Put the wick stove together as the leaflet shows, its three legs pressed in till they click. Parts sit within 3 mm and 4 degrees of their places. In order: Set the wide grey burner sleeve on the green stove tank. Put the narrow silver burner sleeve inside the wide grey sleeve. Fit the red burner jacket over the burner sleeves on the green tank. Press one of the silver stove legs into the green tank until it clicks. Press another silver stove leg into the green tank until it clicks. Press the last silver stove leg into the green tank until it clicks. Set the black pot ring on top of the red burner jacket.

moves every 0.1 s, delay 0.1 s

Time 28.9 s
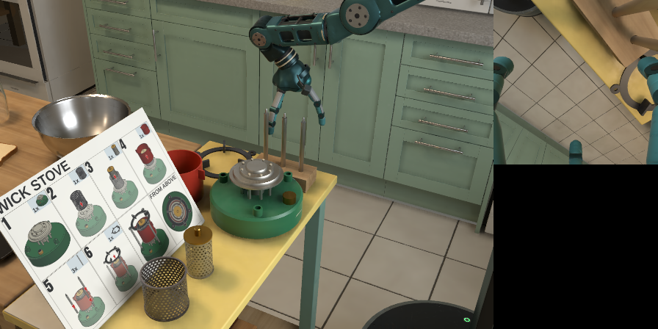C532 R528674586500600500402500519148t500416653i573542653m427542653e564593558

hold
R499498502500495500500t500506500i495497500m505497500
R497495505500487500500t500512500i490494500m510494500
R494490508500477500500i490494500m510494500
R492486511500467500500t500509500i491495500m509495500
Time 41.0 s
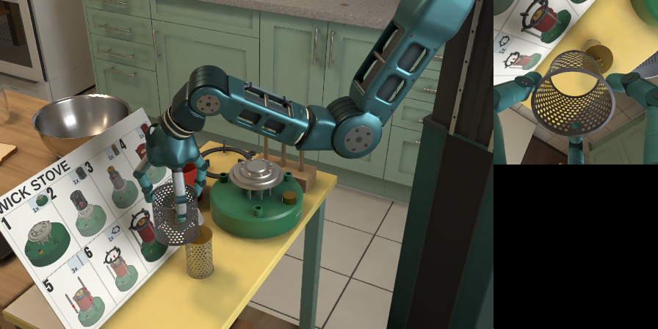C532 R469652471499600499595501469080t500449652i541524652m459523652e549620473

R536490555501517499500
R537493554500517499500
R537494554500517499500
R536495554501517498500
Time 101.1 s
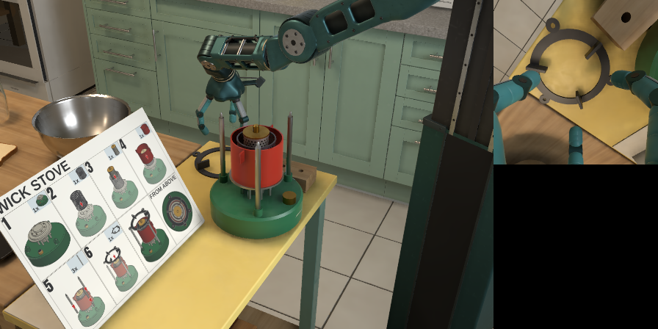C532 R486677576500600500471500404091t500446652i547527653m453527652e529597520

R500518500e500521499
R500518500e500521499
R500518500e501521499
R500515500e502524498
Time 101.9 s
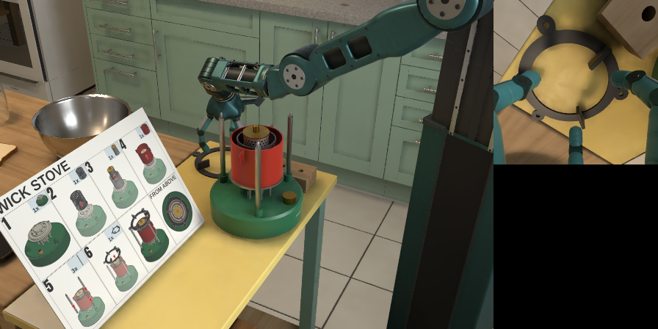C532 R485688576500600500471500404091t500446652i547527653m453527652e530612519

hold
R496507504504500503500
R493514507507500506500
R496518505506500506500
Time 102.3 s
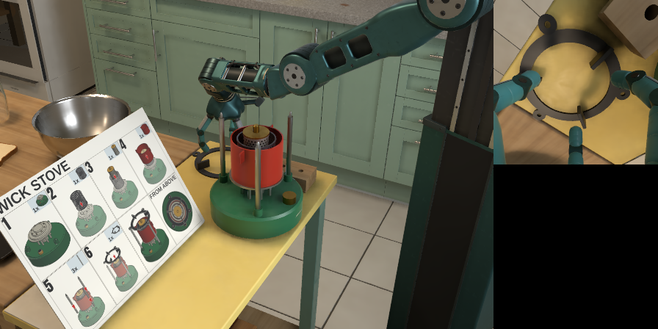C532 R484691577497600504471503404091t500446652i547527653m453527652e530612519

R499516501504500505500
R500513500503500503500
R500510500502498501500
R500505500501492499500
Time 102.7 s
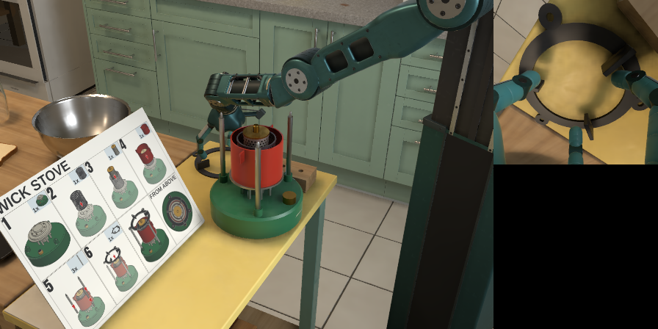C532 R483697578491599509471506404091t500446652i547527653m453527652e530613519

R500503500499486497500
R499501501498483496500
R497500502499481496500
R497501502499480496500
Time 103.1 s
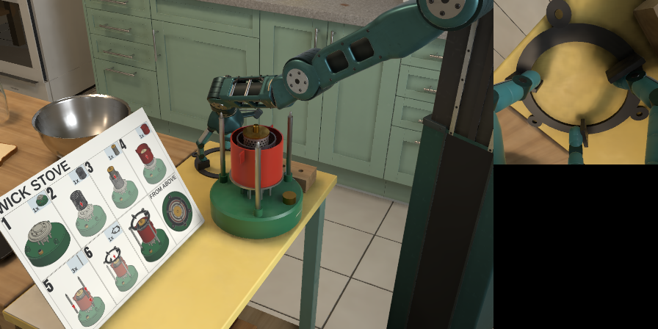C532 R483698579494600506492506400091t500446652i547527653m453527652e532614519

R497501502499480497500
R497501502499481498500
R498500501499483498500
R498497501499490498500
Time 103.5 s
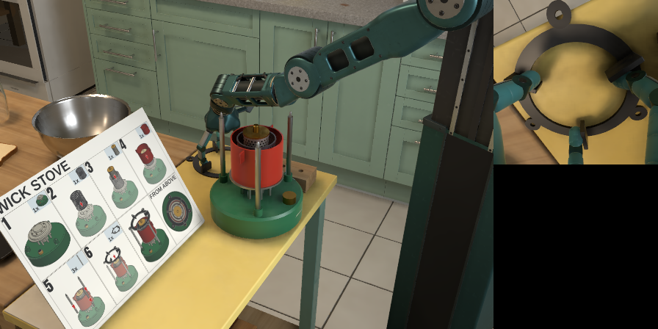C532 R482698579497600503522504402092t500446652i547527653m453527652e533614521

R499494501499496499500
R499488500498499498500
R500484500497498497500
R499487500497489498500
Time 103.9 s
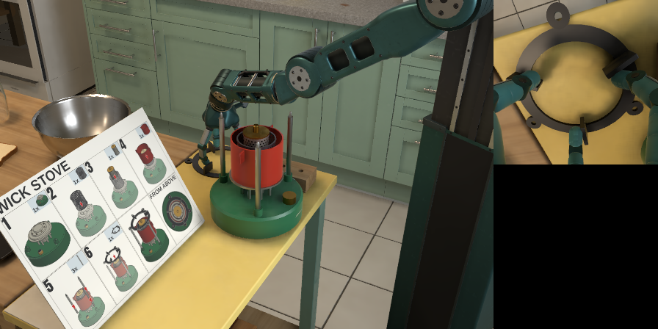C532 R481695579500600501528501404092t500446652i547527653m453527652e533613521

R501494500497481499500
R501498500499485499500
R500499501500494500500
hold
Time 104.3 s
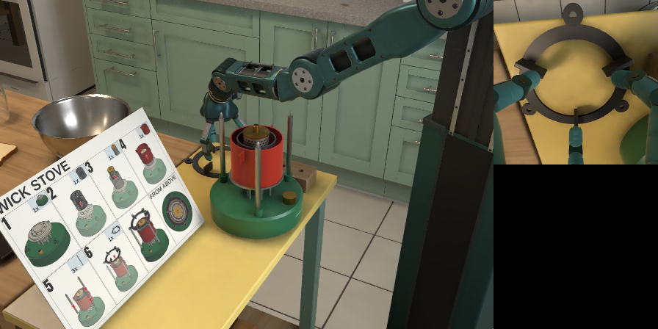C532 R482692579502600498547498412092t500446652i547527653m453527652e535615522

hold
hold
Rt500491500i508504500m493504500
Rt500471498i524514498m477513498
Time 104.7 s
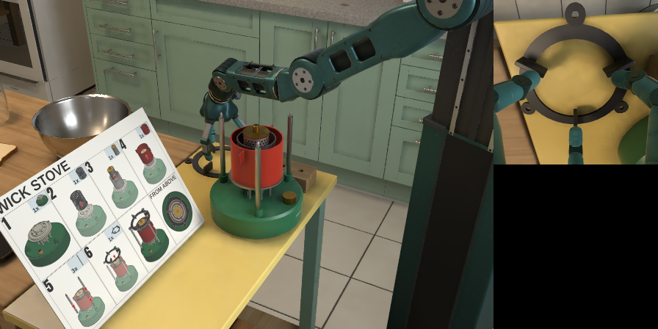C532 R482692580502600498547498412094t500444652i548528653m452528652e535615522

Rt500456490i539522490m462522490
Rt500458484i540523484m460523485
Rt500472486m472516486
Rt500487491i514508491
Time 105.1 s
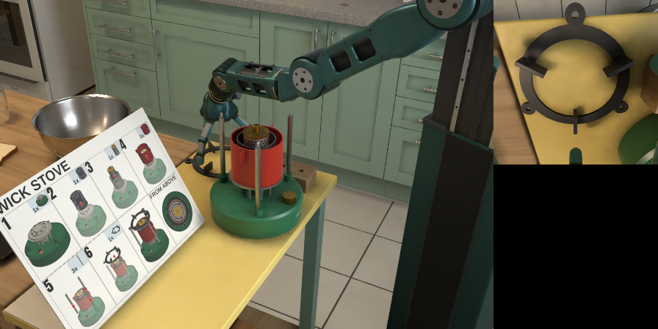C532 R482692580502600498547498412148t500400642i590552641m411552641e535615522

hold
hold
R500507499t500509506i498499501m502499501
R500513499501500501500t500508507i495497503m505497503
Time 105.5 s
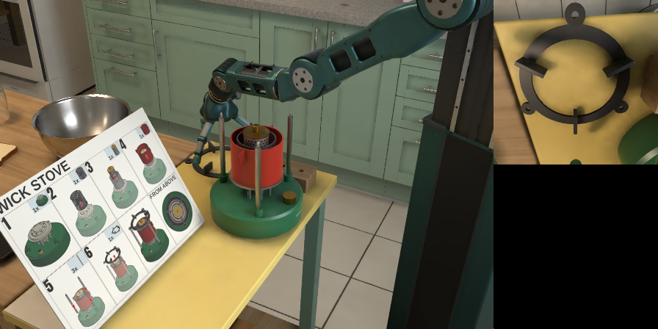C532 R482693579502600498547498412148t500393637i594555637m407554638e535614522

R500514500502500501500t500506505
R500513500502501501500t500503502i495497503m505497503
R500507500i496497503m504498503
R500502500500500501500i496498503
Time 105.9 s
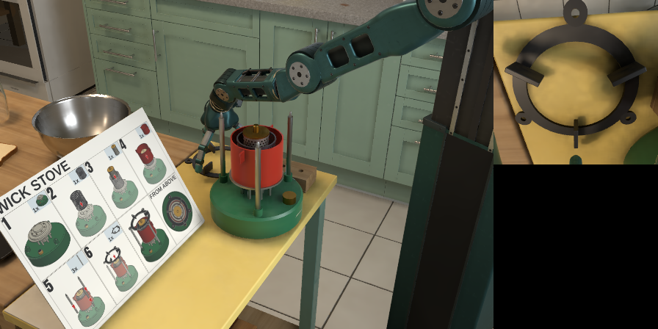C532 R482698579501600500546500411148t500401643i588551641m413550642e533612523

R500500500t500504502i494497504m506497504
Rt500499500i498499501m501499501
Rt500504502i492495504m508496504
Rt500500501i499499501m501499501
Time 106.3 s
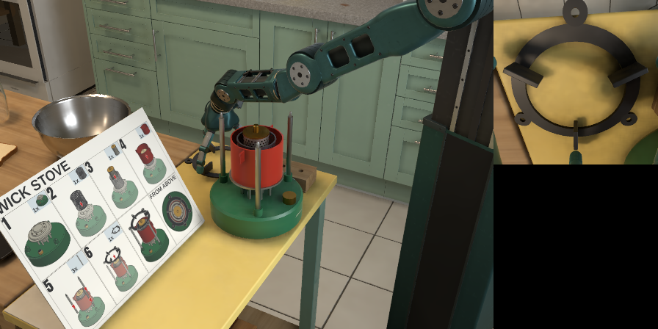C532 R482698579500600500546500411148t500402644i584548644m416548644e534612523

Rt500506505i495497505m505497505
Rt500510507i494497506m506496506
Rt500512507i492495507m509495507
Rt500504501i498499501m502499501
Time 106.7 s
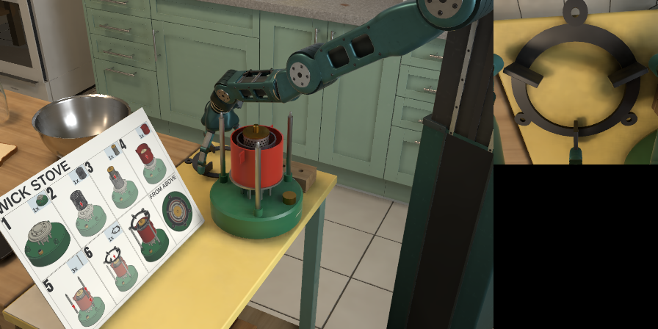C532 R482698579500600500546500411148t500411650i578545650m423545650e534613523

Rt500505501i491495503m509495503
Rt500514503i479488506m521488506
Rt500524506i468481507m533481507
Rm531482507
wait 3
Rm530482507
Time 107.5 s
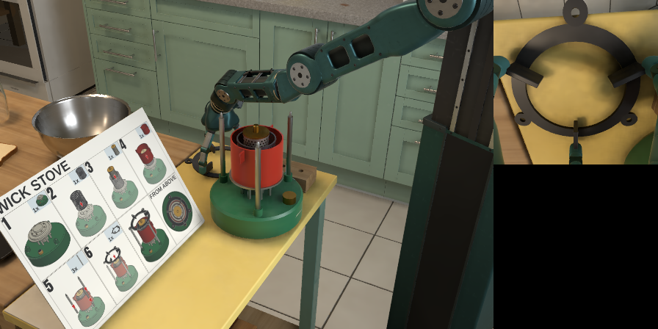C532 R482698579500600500546501411148t500413650i575543650m425543651e534613523

R500499500
R500496500e499493501
R500489500e498485502
R500480500e500481500
R500474500e502483498
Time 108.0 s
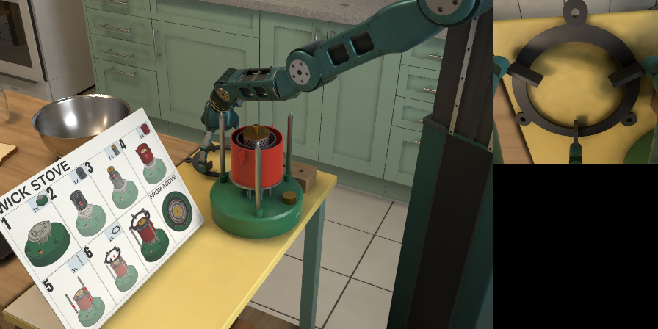C532 R481695579500600500546500411148t500413650i575543650m425543651e534608523

R501470499e505488495
R501473499e503485497
R500476500i471482507m530482507e500479500
R500478500i471482507m529482507e499478501
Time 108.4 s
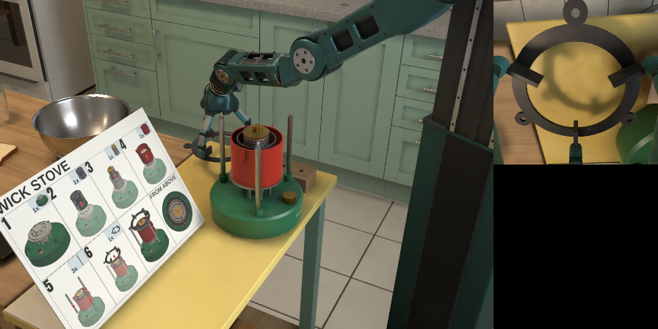C532 R482684579500600500547500411148t500413650i575543650m425543651e535601522

R500478500i471482507m529481507e500478500
R500478500i471482507m529481507e499477501
R500480500i471482507m529481507e498476502
R500485500i471482507m529481507e495472505
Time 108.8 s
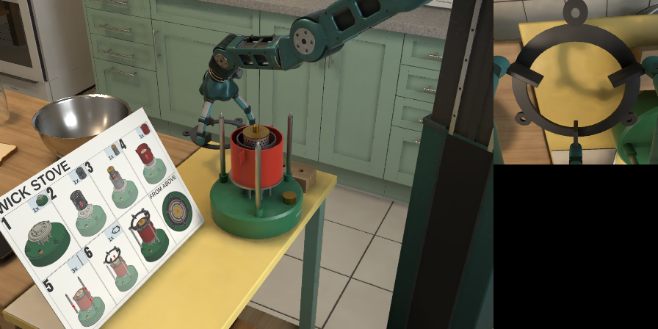C532 R481674579500600500546500411148t500413650i575543650m425543651e534590522

Ri471482507m529481507e495480504
Ri471482507m529481507
Rt500523506i472481507m529481507
Ri472481507m529481507
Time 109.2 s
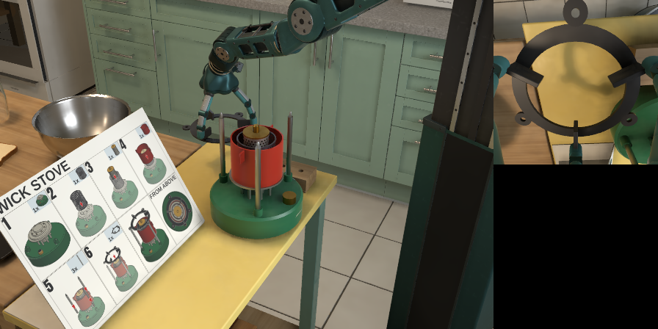C532 R482672579500600500546500411148t500413650i575543650m425543651e533585523

Ri472481507m529481507
R501497499i472481507m529481507
R503492496500502500500i472481507m529481507
R505486492500503500500i472481507m529481507
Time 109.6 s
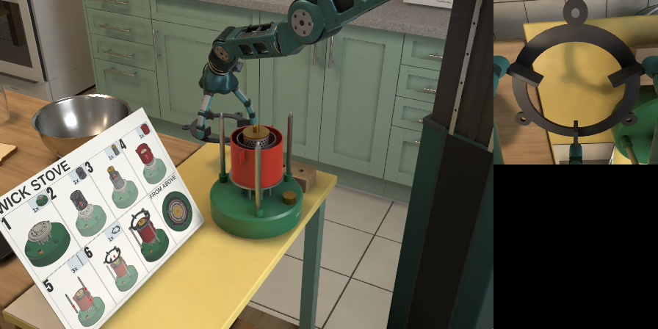C532 R482671579500600500546500411148t500413650i575543650m425543651e535589521

R508479488500505500500i472481507m528481507
R511471483500507500500i472481507m528481507
R513465481500508500500i472481507m528480507
R517458476500510499500i472481507m528480507
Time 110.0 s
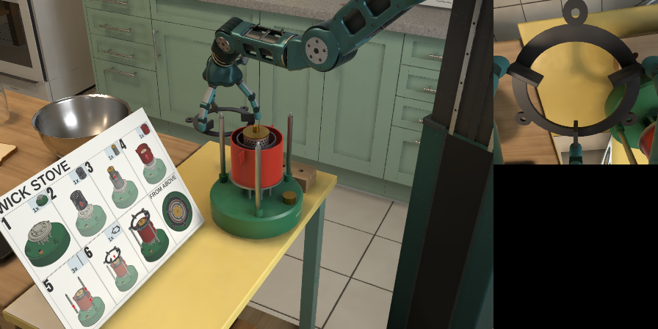C532 R486661573499600500538501408148t500413650i575543650m425543651e543601512

R520451471500512499500i472481507m528480507
R521450465499513500500i472481507m528480507
R521452459499513500500i472481507m528480507
R520462451499512499500i473481507m528480507
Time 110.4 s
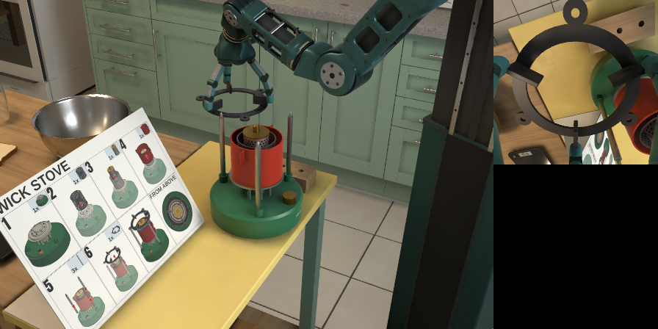C532 R495641560499600501521501402148t500413650i575543650m425543651e548608503

R517474443499511499500t500524506i473481507m528480507
R514486440499509499500i473480507m528480507
R511494442499507499500i473480507m528480507
R509498453499505499500i473480507m528480507
